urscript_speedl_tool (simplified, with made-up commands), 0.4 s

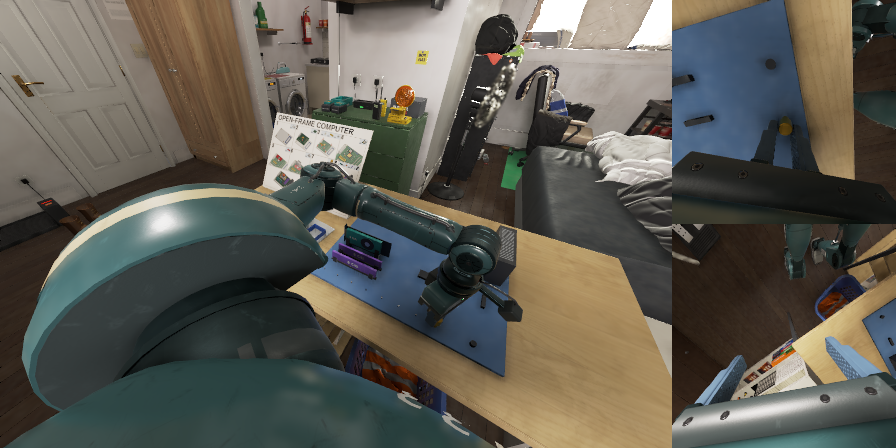R 397 202 -148, 0 100 1, -54 -1 84, 110. L 215 461 241, 0 100 0, -85 0 -52, 20. Base. Head 57 40. Camera 497, 0 64 77, 100 0 0

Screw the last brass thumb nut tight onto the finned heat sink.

right: speedl(in_tool([0.000, 0.000, 0.000, 0.00, 0.00, 0.00]), a=5)
right: rq_move(0)
left: speedl(in_tool([0.000, 0.000, -0.008, 0.00, 0.00, 0.00]), a=5)
left: rq_move(254)
set_base([0.000, 0.000, 0.000])
set_head([0.00, 0.00])
